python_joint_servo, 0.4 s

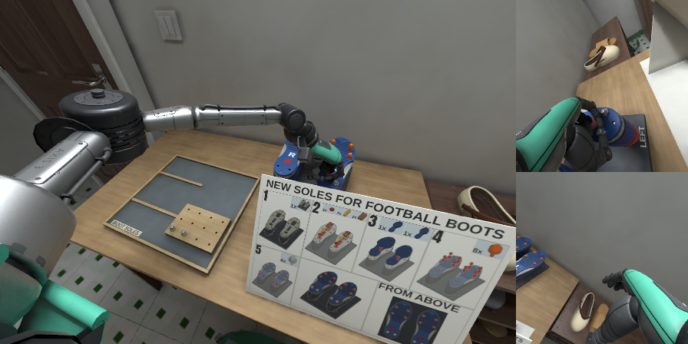R joints -2 128 37 88 117 -77 21, 481 -335 551, 0 0 -100, 100 0 0, 96, tips 15 -12 123, 21 106 124, 4 106 125, -13 107 122, -28 104 102. L joints 91 32 -98 84 100 -44 -21, 546 7 134, 0 0 -100, -37 93 0, 3, tips 18 -33 106, 21 -59 108, 7 -44 63, -10 -42 56, -22 -42 51. Torso joints 259. Base. Head 20 39. Camera 128 29 555, 66 27 -70, 34 -94 -4
right.servo_j([-0.033, 2.235, 0.640, 1.542, 2.045, -1.348, 0.361])
right.gripper.move(0.096)
right.move_thumb(0.015, -0.012, 0.123)
right.move_index(0.021, 0.106, 0.124)
right.move_middle(0.004, 0.106, 0.125)
right.move_ring(-0.013, 0.107, 0.122)
right.move_little(-0.028, 0.104, 0.102)
left.servo_j([1.596, 0.551, -1.711, 1.470, 1.739, -0.763, -0.373])
left.gripper.move(0.003)
left.move_thumb(0.018, -0.033, 0.106)
left.move_index(0.021, -0.059, 0.108)
left.move_middle(0.007, -0.044, 0.063)
left.move_ring(-0.010, -0.042, 0.056)
left.move_little(-0.022, -0.042, 0.051)
torso.move(0.259)
base.move(0.000, 0.000, 0.000)
head.move(0.349, 0.681)

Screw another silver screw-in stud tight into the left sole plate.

right.servo_j([-0.034, 2.236, 0.640, 1.541, 2.046, -1.348, 0.360])
left.servo_j([1.563, 0.536, -1.669, 1.423, 1.811, -0.813, -0.538])
left.gripper.move(0.004)
left.move_thumb(0.018, -0.032, 0.106)
left.move_index(0.020, -0.060, 0.108)
left.move_ring(-0.010, -0.041, 0.056)
left.move_little(-0.021, -0.042, 0.052)
